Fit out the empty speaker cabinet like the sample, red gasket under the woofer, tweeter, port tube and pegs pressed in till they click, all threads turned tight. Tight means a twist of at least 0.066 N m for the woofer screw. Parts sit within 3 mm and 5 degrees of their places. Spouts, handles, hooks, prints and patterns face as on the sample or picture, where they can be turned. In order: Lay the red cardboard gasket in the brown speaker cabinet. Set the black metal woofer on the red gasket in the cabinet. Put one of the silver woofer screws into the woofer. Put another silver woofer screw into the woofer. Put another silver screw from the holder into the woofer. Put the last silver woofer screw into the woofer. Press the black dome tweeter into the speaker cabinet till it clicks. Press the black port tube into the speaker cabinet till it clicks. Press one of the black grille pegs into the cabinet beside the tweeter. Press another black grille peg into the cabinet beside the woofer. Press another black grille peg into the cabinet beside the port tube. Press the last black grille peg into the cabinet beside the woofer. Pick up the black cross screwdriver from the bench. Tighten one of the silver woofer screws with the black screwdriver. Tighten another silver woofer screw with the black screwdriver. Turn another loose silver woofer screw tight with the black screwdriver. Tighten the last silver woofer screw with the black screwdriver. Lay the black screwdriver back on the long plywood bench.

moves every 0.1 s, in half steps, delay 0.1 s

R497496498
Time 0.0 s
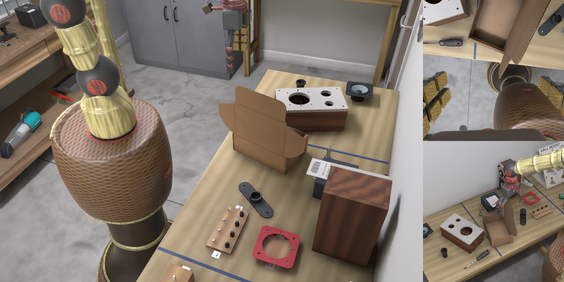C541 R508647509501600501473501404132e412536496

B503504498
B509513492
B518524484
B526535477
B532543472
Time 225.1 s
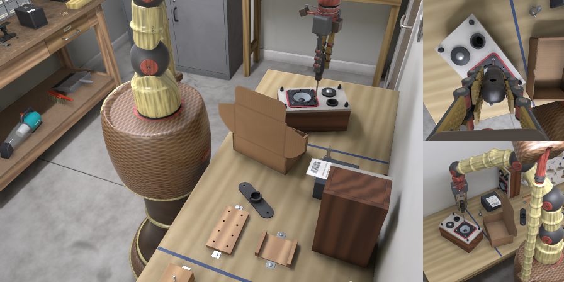C541 R579665528500600499421499438029e486549522

R497506498501624498500
R496506499501614498500
R496506499501572498500
R496506499501528498500
hold
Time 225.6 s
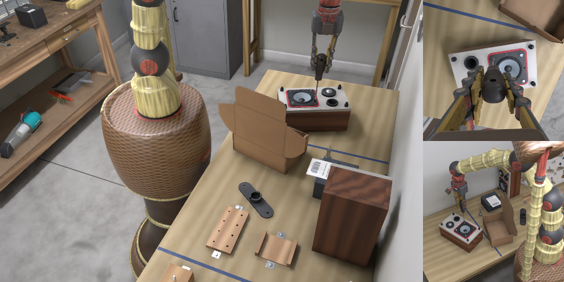C541 R580665528499600500402500520029e486549522

hold
R496506499501540498500
R494506501499580497500
R494506501499606497500
R496506499500614500500
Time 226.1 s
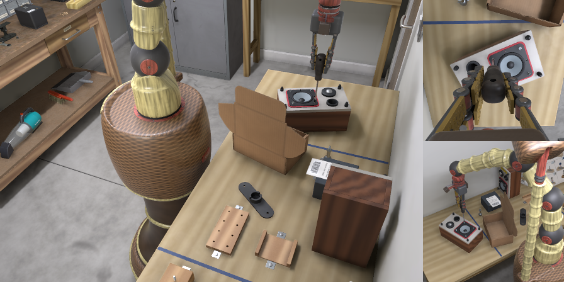C541 R579665528500600500417500555029e486549522

R496506499501610498500
R496506499501596498500
R494506501500558500500
R496506499500522500500
hold
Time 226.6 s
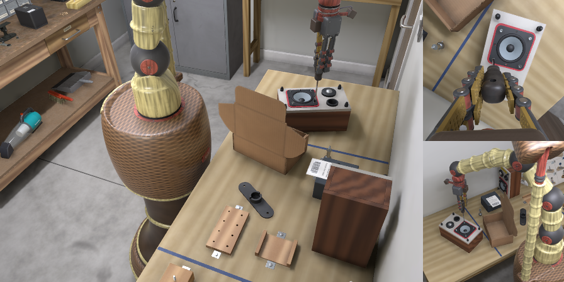C541 R579665528500600500478500597029e486549522

hold
R494498498
R494490498500496500500
R496488499500464500500
R496490499502428501500
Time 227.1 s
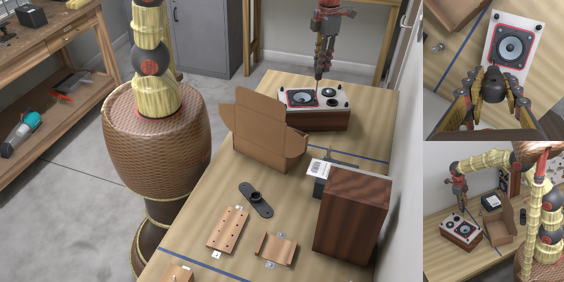C541 R579665528500600500468500595029e485549522

R496494499502400501500
R496496499502386501500
R496496499500380500500
R497496498500378500500
R497496498502378501500
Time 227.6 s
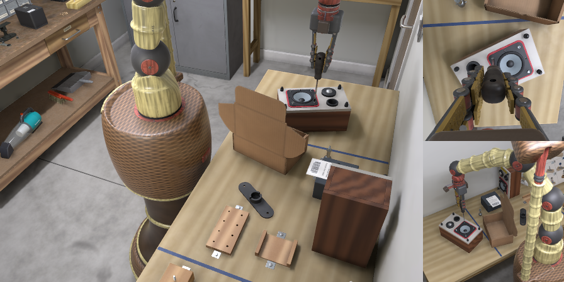C541 R579664528500600499402500521029e485548522

R497496498502380501500
R497496498502380501500
R497496498502378501500
R497496498502378501500
R498496499500380500500
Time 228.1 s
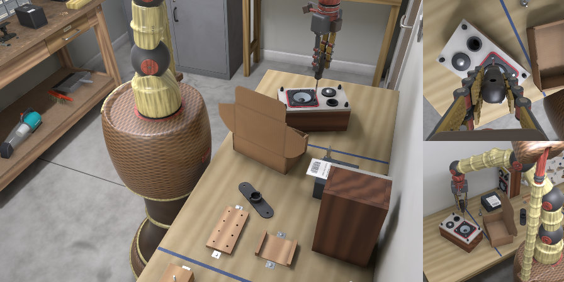C541 R579664528500600500438500421029e485548522

R497496501500380500500
R496496499502378501500
R497496498502378501500
R499496497502378501500
R498496499500378500500
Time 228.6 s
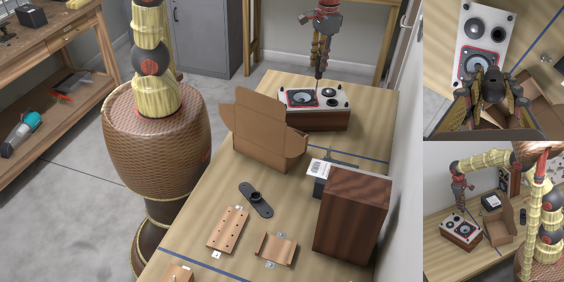C541 R579664528500600500544500410029e485549522

R497496501500380500500
R496496499500380500500
R497496498502380501500
R498496499502390501500
R498498499502408501500
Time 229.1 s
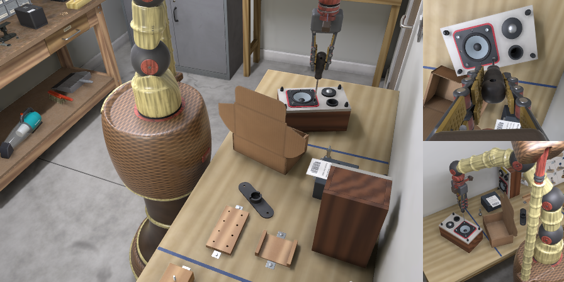C541 R579664528500600500600500497029e485549522

R497506501500446500500
R496512499501486498500
R496508499501536498500
R497506498501580498500
R498506499500608500500
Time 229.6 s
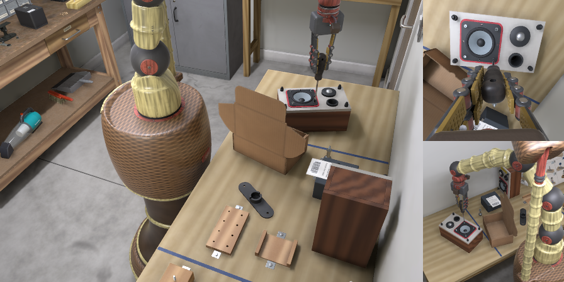C541 R579665528500600500600500493029e486549522

R498506499500616500500
R496506499498614499500
R496506499499600497500
R496506499501562498500
R497506498501524498500
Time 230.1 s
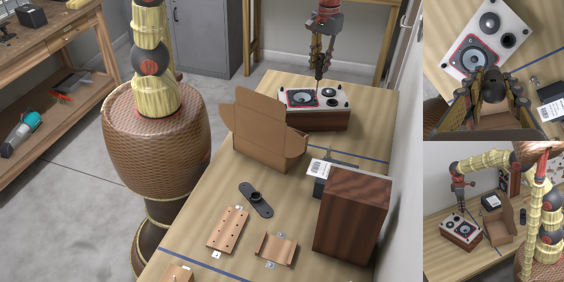C541 R580665528500600500558500419029e486549522

hold
hold
R496506499500542500500
R494506498498584499500
R494508498498610499500
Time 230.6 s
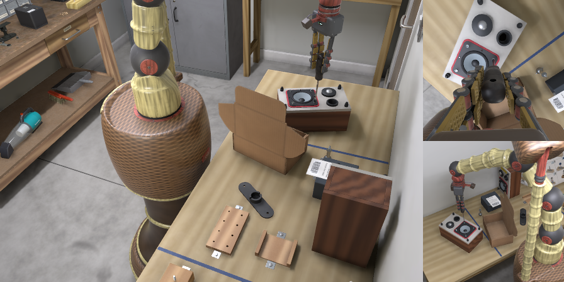C541 R580665528500600500531500405029e486549522

R494508498499618497500
R495508497501614498500
R495508497501600498500
R496506499500562500500
hold
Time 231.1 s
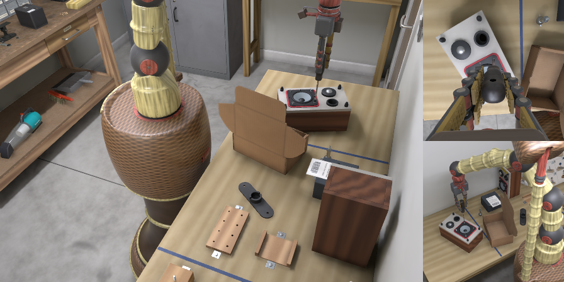C541 R580666528500600500446500416029e486549522

hold
hold
R494508498501544498500
R494508498501586498500
R494508498501608498500
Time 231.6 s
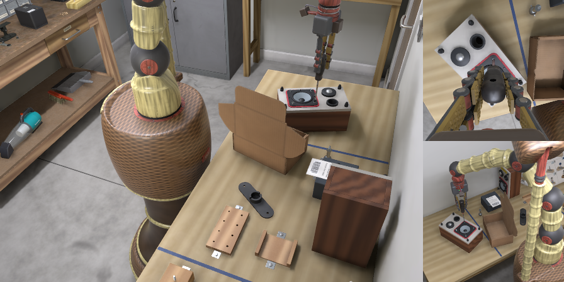C541 R580666528500600499423500436029e486549522

R494508498500616500500
R494508498500614500500
R494508498501600498500
R494508498501562498500
R496508499500524500500
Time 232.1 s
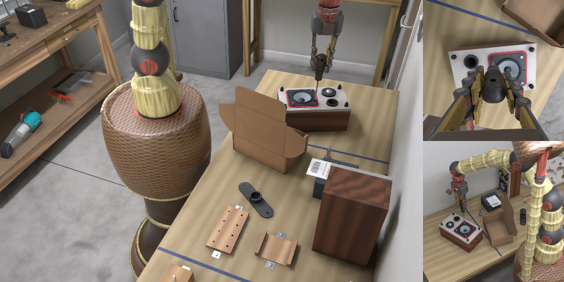C541 R579666528500600500402500518029e486549522

R496508499500506500500
hold
R494508498501508498500
R494508498500540500500
R496506499500576500500
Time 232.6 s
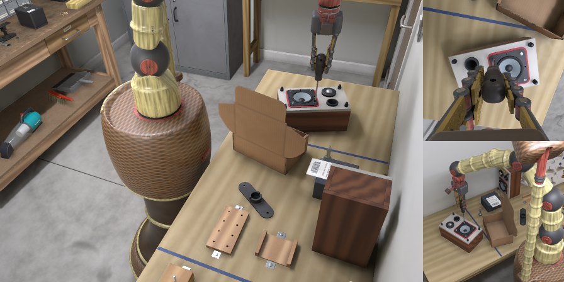C541 R579666528500600500405500531029e486549522

R494506501498604499500
R493506500498616499500
R493506500499612497500
R494506498501596498500
R496506499500558500500
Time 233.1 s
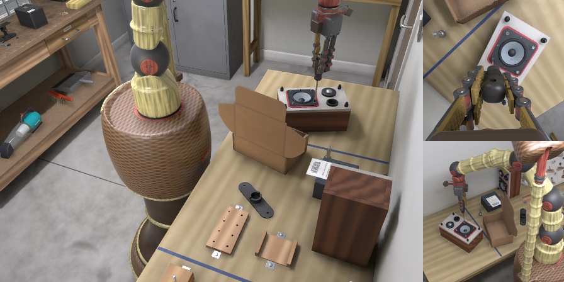C541 R579666528500600500469500595029e486549522

R496506499500524500500
R496506499500506500500
hold
hold
R496498499
R496490499500494500500
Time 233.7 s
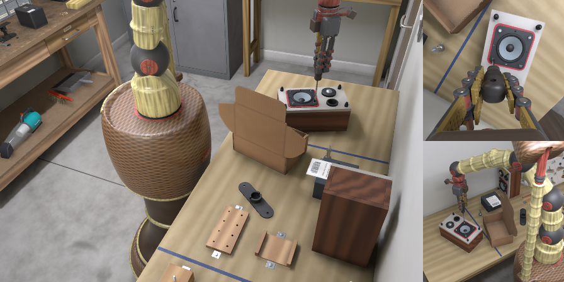C541 R579666528500600500478500598029e486549522

R496488499500464500500
R494488498502428501500
R495494497502400501500
R497496498502386501500
R498496499502380501500
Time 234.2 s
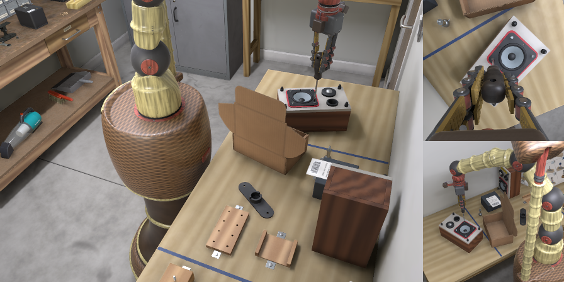C541 R579665528500600500421500562029e485549522

R498496499502378501500
R498496499502380501500
R497496498503380499500
R497496498503378499500
R497496498500378500500
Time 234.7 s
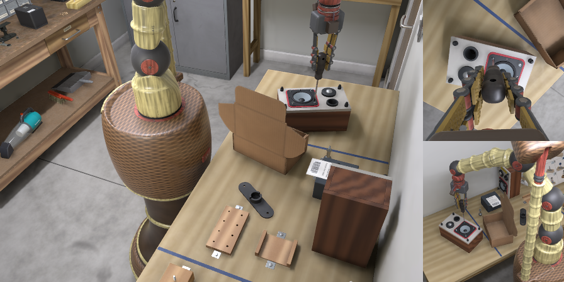C541 R579664528500600500410500456029e485548522

R498496499500378500500
R497496501500380500500
R497496501502380501500
R497496501502378501500
R498496499500378500500
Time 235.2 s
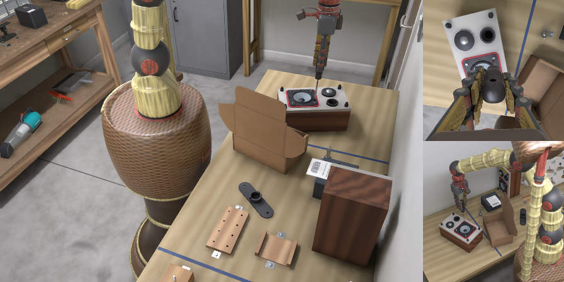C541 R579664528500600500501500400029e485549522

R498498499500378500500
R496496499502378501500
R496496499502380501500
R498496499500380500500
R497496501500380500500
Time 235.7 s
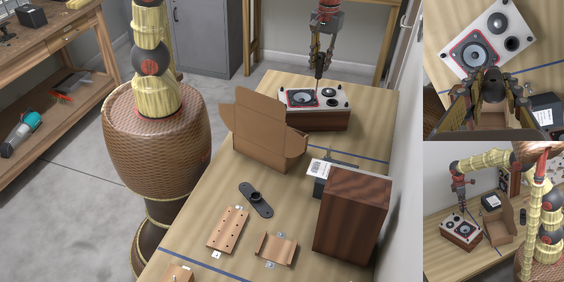C541 R580664528500600500590500457029e485549522

R496496499502390501500
R496498499502408501500
R497506498501446498500
R498512499501486498500
R496508499500538500500
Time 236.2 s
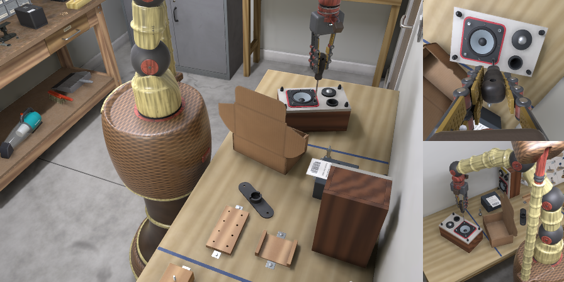C541 R579666528500600500598500520029e486549522

R497506501500580500500
R498506499498606499500
R497506498500616500500
R497506498501614498500
R497506498501600498500
